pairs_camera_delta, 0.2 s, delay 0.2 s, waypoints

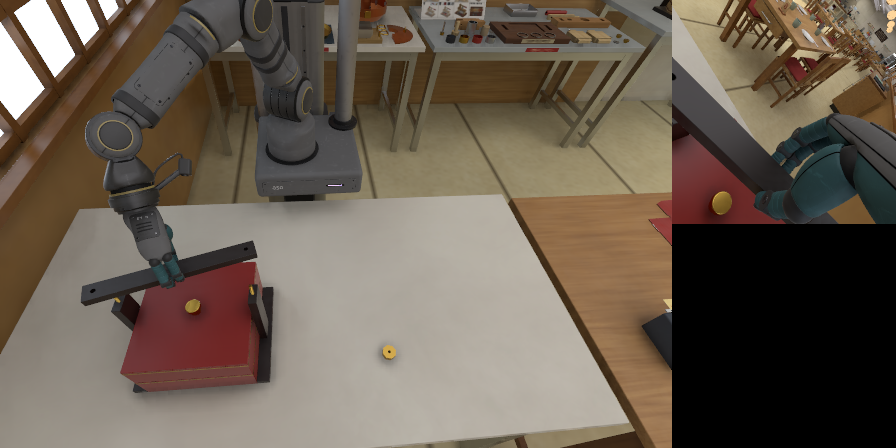R -267 74 551, -4 64 77, 36 73 -59, 25, tips 13 19 105, 20 56 105, 6 57 105. Base. Camera 754, 4 -64 -77

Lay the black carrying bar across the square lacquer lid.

position x=-4 y=+20 z=+16 rotation rx=-0.5 ry=+10.1 rz=+12.0 grip=-14 thumb thumb_x=+2 thumb_y=+16 thumb_z=-4 index index_x=-1 index_y=-9 index_z=-2 middle middle_x=-1 middle_y=-6 middle_z=-2 | base forward=+0 left=+1 turn_left=+0.0
